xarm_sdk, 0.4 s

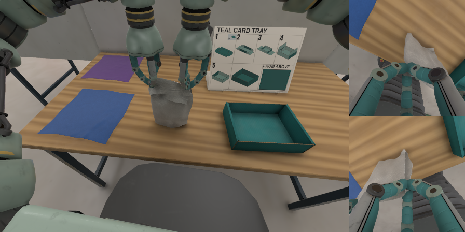R 453 20 1031, 0 0 -100, -80 -59 0, 0, tips 0 -6 146, 3 3 147, -10 7 146. L 449 140 1030, -1 0 -100, 89 -46 -1, 1, tips 0 6 147, 4 -2 146, -11 -7 146. Base. Head 9 49. Camera 103 13 1278, 65 10 -75, 15 -99 0
right.set_servo_cartesian([453.0, 20.3, 1030.7, 179.8, 0.1, -53.5])
right.set_gripper_position(0)
right.move_thumb(0.0, -6.3, 145.7)
right.move_index(3.4, 3.1, 146.6)
right.move_middle(-9.6, 6.7, 145.6)
left.set_servo_cartesian([448.9, 139.7, 1029.6, -179.6, 0.1, 62.6])
left.set_gripper_position(3)
left.move_thumb(0.0, 6.4, 146.6)
left.move_index(4.5, -2.2, 146.3)
left.move_middle(-11.3, -7.1, 146.1)
base.move(0.0, 0.0, 0.0)
head.move(8.6, 48.7)

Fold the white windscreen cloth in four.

right.set_servo_cartesian([505.6, 20.9, 1003.5, 180.0, -0.1, -53.5])
right.set_gripper_position(101)
right.move_thumb(0.0, 11.5, 135.0)
right.move_index(-21.0, -11.9, 126.8)
right.move_middle(12.0, -6.5, 130.1)
left.set_servo_cartesian([501.7, 140.1, 1002.4, -180.0, -0.1, 62.7])
left.set_gripper_position(101)
left.move_thumb(0.0, -13.5, 134.2)
left.move_index(-19.5, 11.6, 126.6)
left.move_middle(11.7, 7.0, 130.0)
base.move(0.0, -0.1, 0.0)
head.move(8.7, 48.7)
